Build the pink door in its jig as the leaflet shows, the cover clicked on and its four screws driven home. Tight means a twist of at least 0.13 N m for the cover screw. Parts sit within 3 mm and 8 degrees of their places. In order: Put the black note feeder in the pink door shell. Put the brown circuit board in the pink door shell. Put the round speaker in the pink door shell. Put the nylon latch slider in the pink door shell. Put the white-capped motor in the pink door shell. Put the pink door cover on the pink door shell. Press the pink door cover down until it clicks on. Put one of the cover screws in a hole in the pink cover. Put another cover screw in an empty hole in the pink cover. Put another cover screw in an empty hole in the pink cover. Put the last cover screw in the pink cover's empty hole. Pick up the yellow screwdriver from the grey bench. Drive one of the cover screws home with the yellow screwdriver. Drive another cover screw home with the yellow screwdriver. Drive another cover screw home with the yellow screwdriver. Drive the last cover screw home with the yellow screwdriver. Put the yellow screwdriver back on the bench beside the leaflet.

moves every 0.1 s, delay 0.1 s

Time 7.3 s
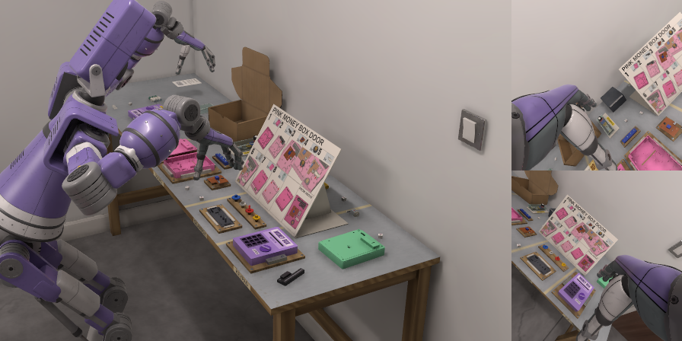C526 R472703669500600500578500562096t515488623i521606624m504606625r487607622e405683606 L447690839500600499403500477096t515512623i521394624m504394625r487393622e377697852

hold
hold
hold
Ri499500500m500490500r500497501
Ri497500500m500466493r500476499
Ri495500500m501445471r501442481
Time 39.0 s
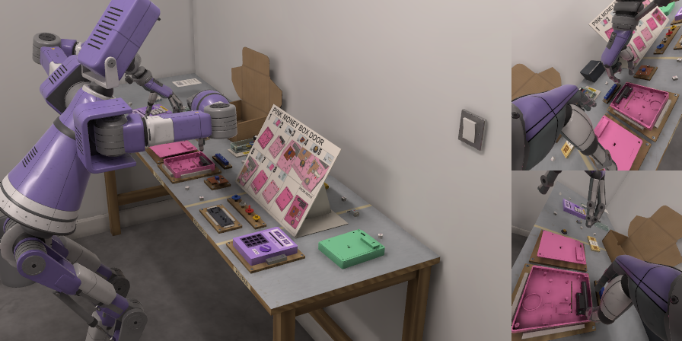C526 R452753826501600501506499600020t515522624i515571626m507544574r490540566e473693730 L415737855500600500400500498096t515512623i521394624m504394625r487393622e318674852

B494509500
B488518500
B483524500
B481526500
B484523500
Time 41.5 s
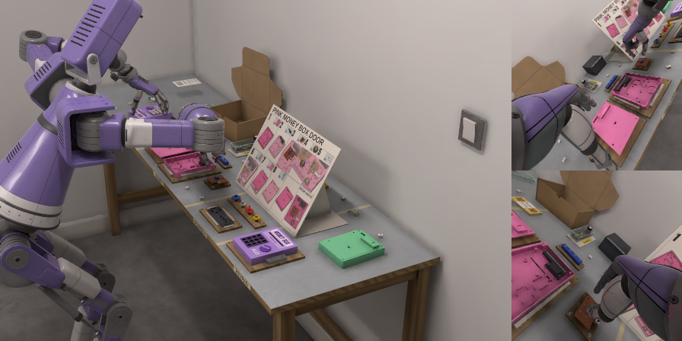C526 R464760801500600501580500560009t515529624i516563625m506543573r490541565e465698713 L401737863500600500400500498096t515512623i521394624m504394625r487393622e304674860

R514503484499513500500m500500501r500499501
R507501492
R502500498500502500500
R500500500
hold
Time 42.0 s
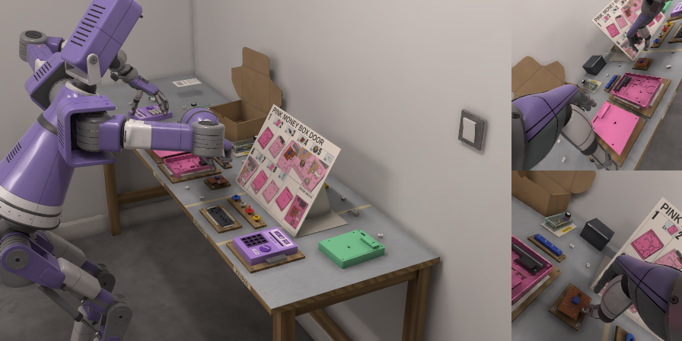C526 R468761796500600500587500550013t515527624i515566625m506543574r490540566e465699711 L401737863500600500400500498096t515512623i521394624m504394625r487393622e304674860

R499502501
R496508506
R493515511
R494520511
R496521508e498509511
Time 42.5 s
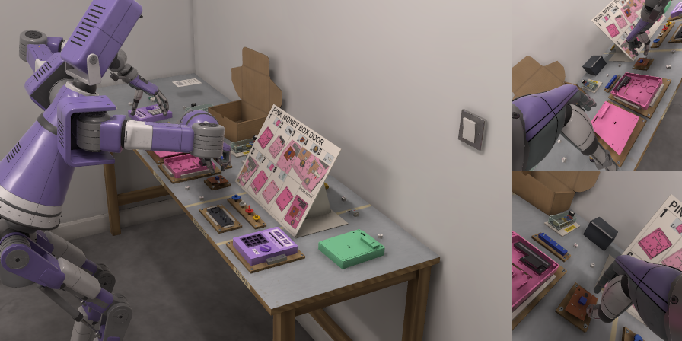C526 R466765799500600500586500550013t515527624i515566625m506543574r490540566e464701714 L401737863500600500400500498096t515512623i521394624m504394625r487393622e304674860

R498516503
R500510501
R500506500
hold
hold
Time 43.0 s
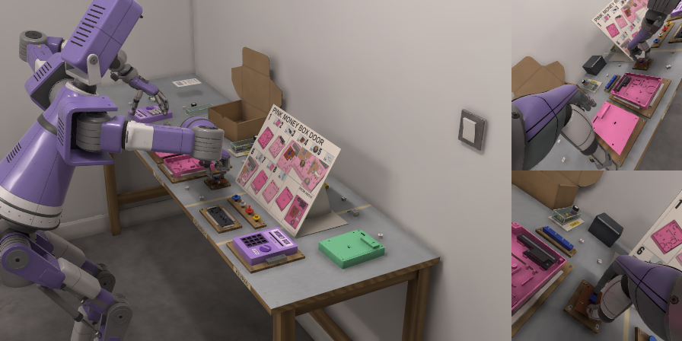C526 R466772801500600500586500550013t515527624i515566625m506543574r490540566e464705717 L401737863500600500400500498096t515512623i521394624m504394625r487393622e304674860

Rt500502500i500498500
Rt500504500i500495500
hold
Rt500504500i500495500
Rt500503500i500495500
Rt500503500i501495500
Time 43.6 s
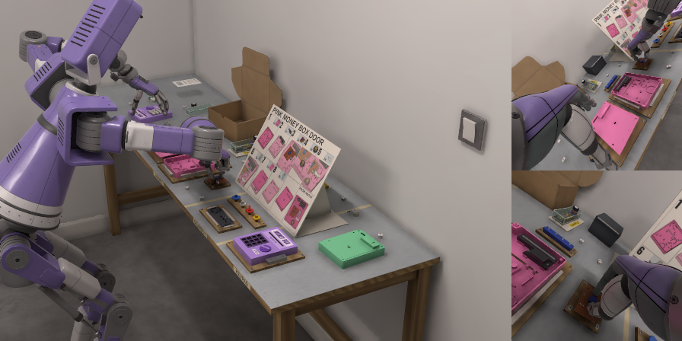C526 R466772801500600500586500550006t515531624i515561626m506543574r490540566e464705717 L401737863500600500400500498096t515512623i521394624m504394625r487393622e304674860

Rt500499500i501494500
Ri501494500
Rt500502500i500498500
Rt501508498i501496498m500500499r500500499
Rt501513497i501493497m500500497r500500497
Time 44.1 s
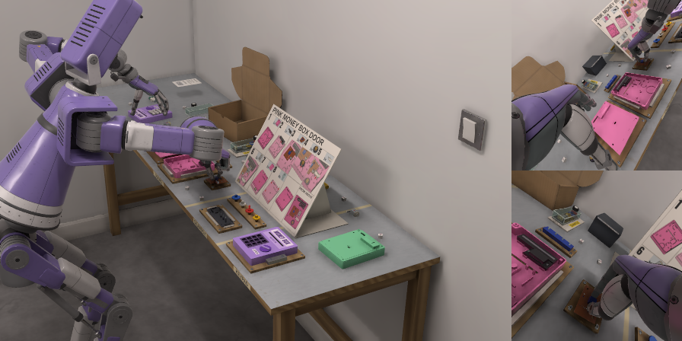C526 R466772801500600500586500550004t515531624i516555626m506543574r490540566e464705717 L401737863500600500400500498096t515512623i521394624m504394625r487393622e304674860

Rt501513496i501491496
Ri502489496m500500497r500500497
Ri502489496m500500497r500500497
Rm500500497r500500497
Rm500500497r500500497
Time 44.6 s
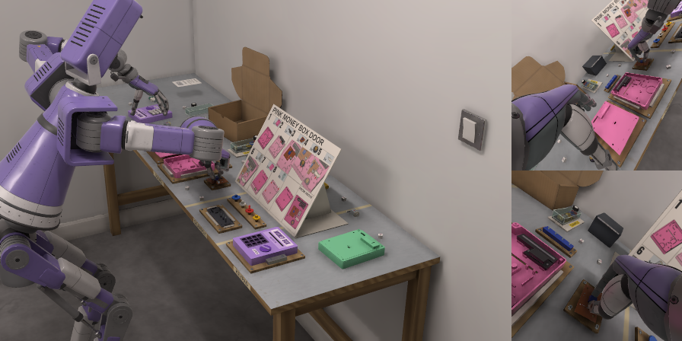C526 R466772801500600500587500550001t515534624i516556625m506544569r490540561e464705717 L401737863500600500400500498096t515512623i521394624m504394625r487393622e304674860

hold
R500498500m500500497r500501497
R500490500
R499482501m500500497r500501498
R495478506
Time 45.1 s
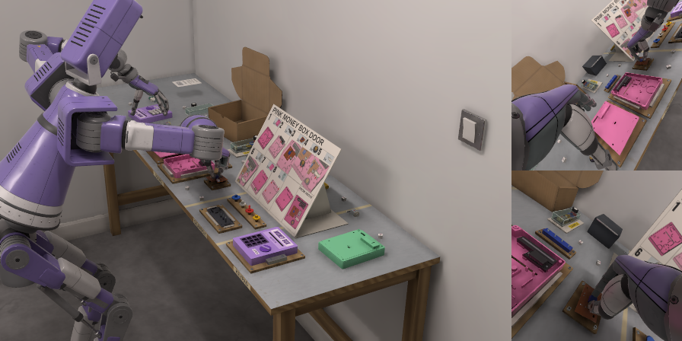C526 R465768801500600500587500550001t515534624i516556625m507544565r490541557e464703716 L401737863500600500400500498096t515512623i521394624m504394625r487393622e304674860

R489479512m500501498r500501499
R478485524499501500500e496493530
R469491535499503500500e491497544
R463496541500503500500t502511497m500500499r500501499e485502552
R460500542500503500500e481505551
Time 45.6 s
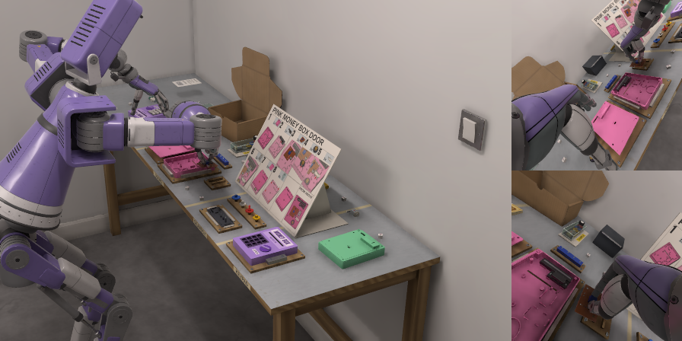C526 R453761815500600500588500548002t515534624i516556625m507545564r490542556e460701734 L401737863500600500400500498096t515512623i521394624m504394625r487393622e304674860

R462504540500502499500e477507549
R464507538500502499500e474514544
R472508530e477520531
R481506520501501500500e482521519
R491503509501501500500e491513508
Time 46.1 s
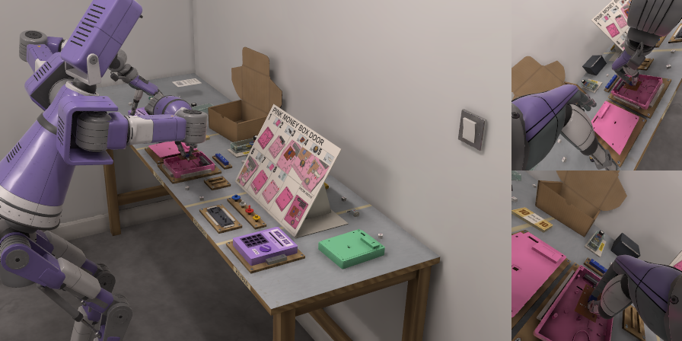C526 R437764832500600499590500545002t515534624i516556625m507545563r490543556e449708753 L401737863500600500400500498096t515512623i521394624m504394625r487393622e304674860

hold
hold
hold
hold
R501507500500502500500e497510499
R502514500500504500500e494519499
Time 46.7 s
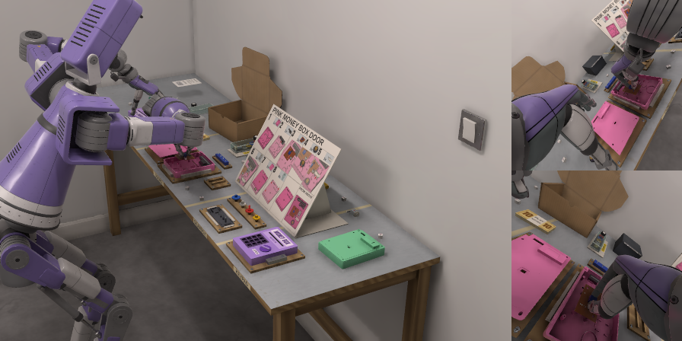C526 R436764833500600500590500544002t515534624i516556625m507545563r490543556e448710754 L401737863500600500400500498096t515512623i521394624m504394625r487393622e304674860

R501511500e495515499
hold
R500500500
hold
hold
R500502500
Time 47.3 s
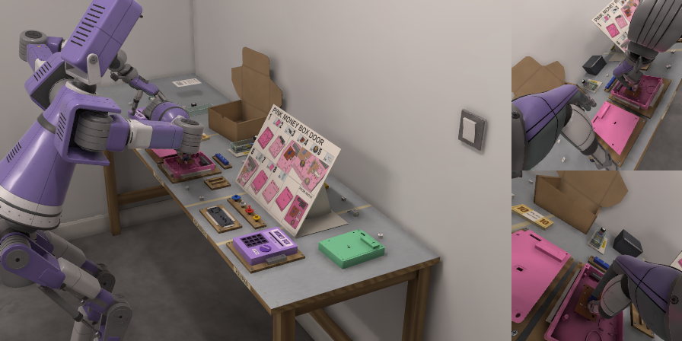C526 R436768833500600500591500541002t515534624i516556625m507545563r490543555e446715754 L401737863500600500400500498096t515512623i521394624m504394625r487393622e304674860

R499504500
R499505500
R500505500
R501505500
R500505500e498508498
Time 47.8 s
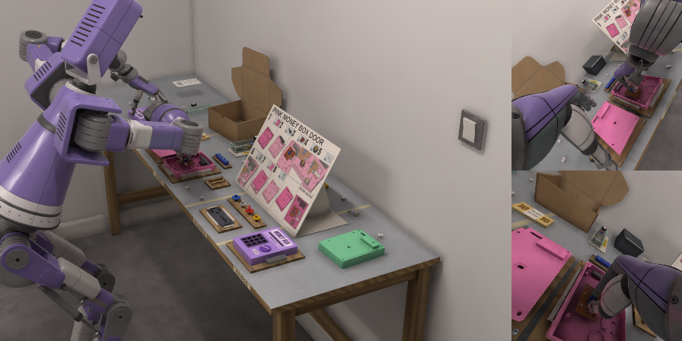C526 R436770833500600500591500541002t515534624i516556625m507545563r490543555e446716754 L401737863500600500400500498096t515512623i521394624m504394625r487393622e304674860

R500503500
R500500500
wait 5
Rt501510497i501490496
Rt501505499i501496499
Rt500499500i500501500
Rt500499500
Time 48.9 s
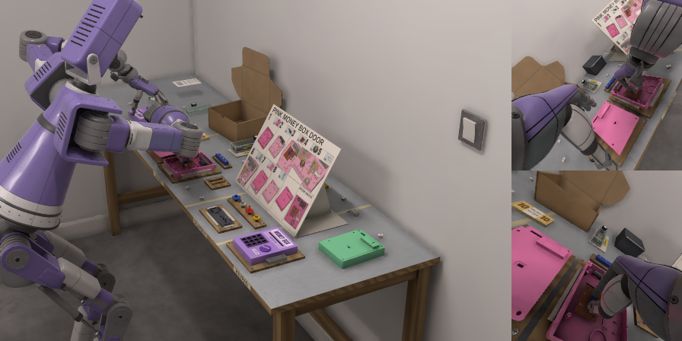C526 R436771833500600500591500541004t515532624i516557626m507545563r490543555e445718754 L401737863500600500400500498096t515512623i521394624m504394625r487393622e304674860

Rt500498500i500502500
Rt500498500i500502500
hold
Ri499502500
Rt500501500i499502500
Rt500502500
Ri500502500
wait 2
Ri500499500
Ri500499500
hold
Rt501501499
R500495499
R500486499
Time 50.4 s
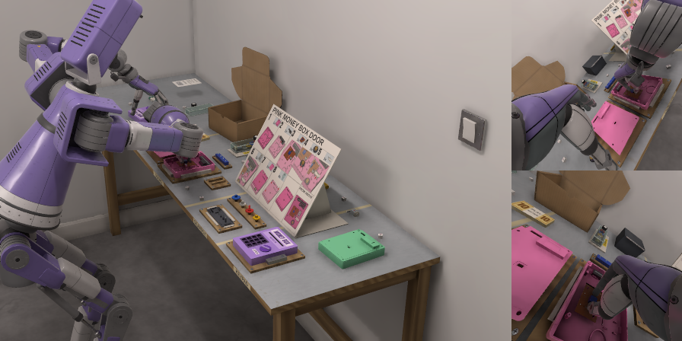C526 R436771833500600500591500541006t515532624i516560625m507545563r490543555e445718754 L401737863500600500400500498096t515512623i521394624m504394625r487393622e304674860

R501475498e506486500
R502469496t500499501i500502500m500499505r500498505e508482499
R503467494t499499501m500499504r500497506e508483497
R504472494m500499508r500497507e507483497
R503482496i499501500r500500506e506485498
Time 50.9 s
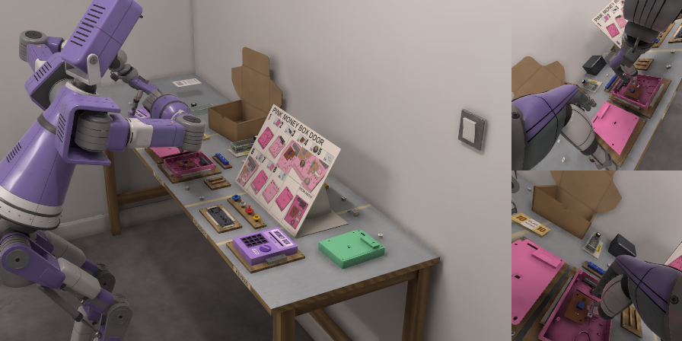C526 R437758831500600500591499541006t516532624i516561625m507544566r490541560e448711753 L401737863500600500400500498096t515512623i521394624m504394625r487393622e304674860

Rm500501504e503491500
R500498500m500500502
Rm499500502r500500501
hold
Rm500500502 Lm500501500
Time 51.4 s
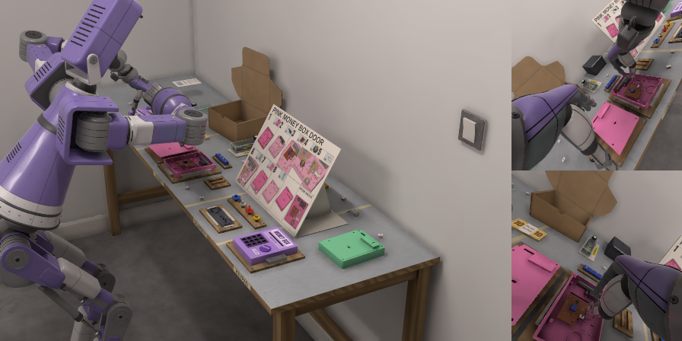C526 R438753830500600500591500541006t515531624i515562625m506543573r490540566e450707752 L401737863500600500400500498096t515512623i521394624m504394625r487393622e304674860

Li498500500m500515500r500508501
Li496500500m500547485r500538496
Li495500500m501555465r502563471
Lm502541453r502553450
Li498500500m502517465r503527454
Lr501504473
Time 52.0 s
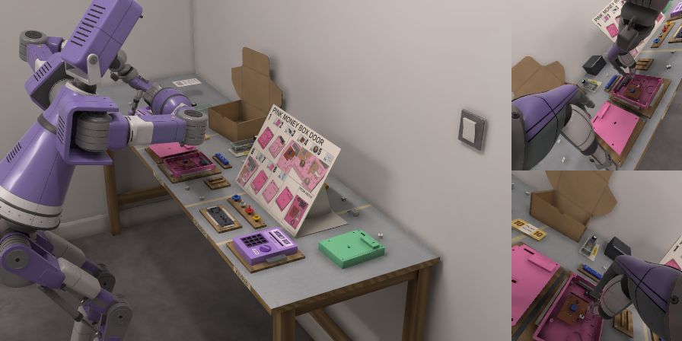C526 R437753830500600500591500541006t515531624i515562625m507543574r490540566e450707752 L401737863500600500400500498072t515512623i516396624m505454584r490459583e304674860

Lm501501495r500500491
Lr500499496
R502500494 L501504505500499500500t500495501i500505501m500500499
R505498483500498500500 L502511513500498500500t500489502i500511502
R510496470500497501500 L503520523500497500500t500488501i500512501
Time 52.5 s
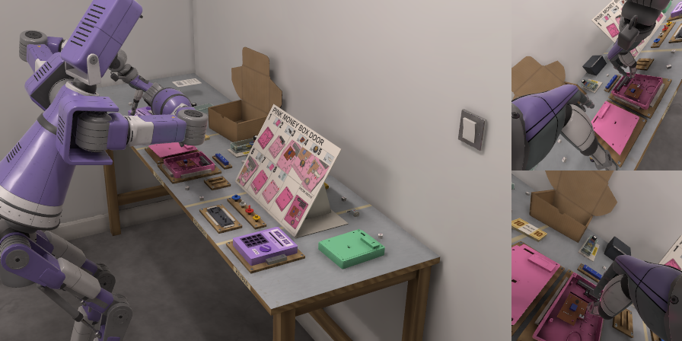C526 R438753829500600500591500541006t515531624i515562625m507543574r490540566e450707752 L401738864500600500400500498070t515511623i515396624m507456575r490460567e305675860

R514494459500495501500 L505527532500495500500t500487500i500513500
R516494452500494500500e523495450 L506531538500494500500t500490500i500511500
R518493448500494500500e521493444 L506535541500494500500t500489500i500512500
R519493448499494500500e517493442 L505534540501494500500t500488500i500512500
R520493448499494500500e512493439 L505532538501494500500t500489500i500512500
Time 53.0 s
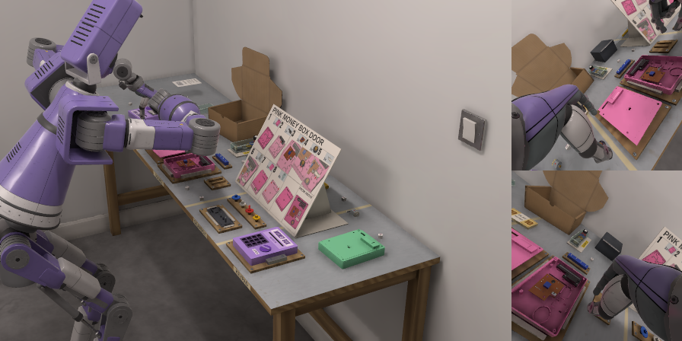C526 R446750805500600501587500550006t515531624i515562625m507543574r490540566e463705723 L404754883500600499401500488039t515491625i515418626m506456574r490460566e312686866

R521492449499494500500e507492436 L505526533501494500500t500490500i500512500
R524492449499494501500e501491433 L503520525t500491500i500505500
R526493450500494501500e494490432 L502513515501498500500t500491500i500505500
R526493451500494500500e488490433 Lt501487497i502515496m500500499r500500499
R526493451500494500500e481491435 L500501501500499500500t500499500i500502500m499500500r500500499
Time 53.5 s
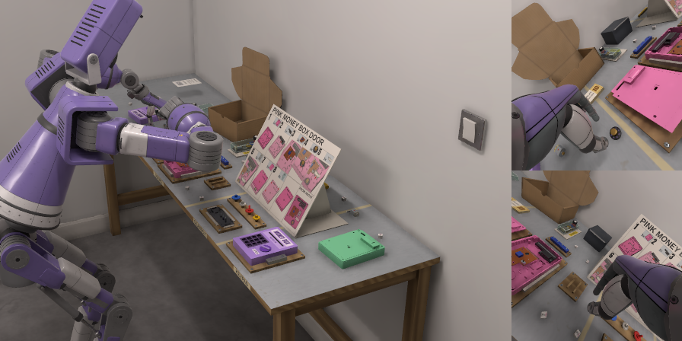C526 R458746778500600500580500559006t515531624i515562625m507543574r490540566e462701687 L406765896500600500402500481016t515475625i516431625m506456574r490460566e316694868

R525493452500495500500e476489438 Lt500494499i500505499m499500500
R525493450500495500500 Lt501480493i502517493m500500498r500500498
R523494449499494500500 Lt500501501i499497501m501500500r500500501
R519493447499494500500 Lt499508502r500500501
R513493447500495500500
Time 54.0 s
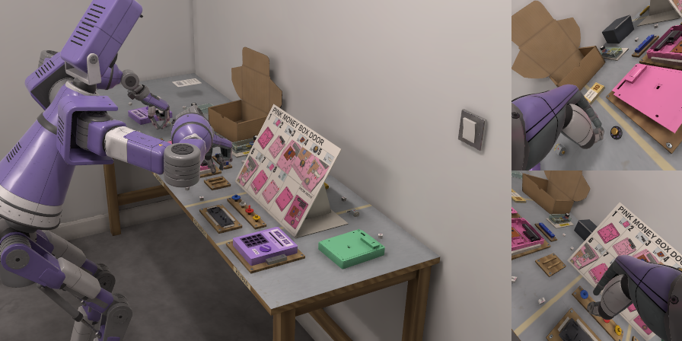C526 R470743754500600500574500567006t515531624i515562625m507543574r490540566e449696661 L406765896500600500402500480000t516461621i517446622m506456573r490460565e316694868

R509493445500495500500
R507494445500494500500
R506494445500494501500
R506493449499494501500
R506494456499495500500e467496483
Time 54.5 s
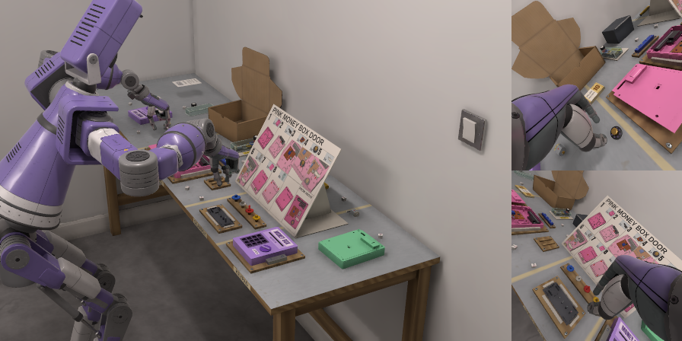C526 R475739722500600501566500575006t515531624i515562625m507543574r490540566e421689638 L406765896500600500402500480013t515473624i515434626m507456574r490460566e316694868

R504496468500496500500
R503498481
hold
R500500499
hold
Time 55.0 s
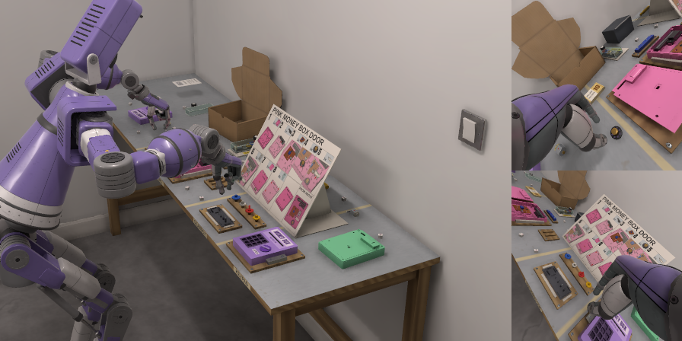C526 R477737710500600501563500578006t515531624i515562625m507543574r490540566e414689635 L406765896500600500402500480014t515473624i515434626m507456574r490460566e316694868

hold
L501508495
L503516490
L502520491
L501519495
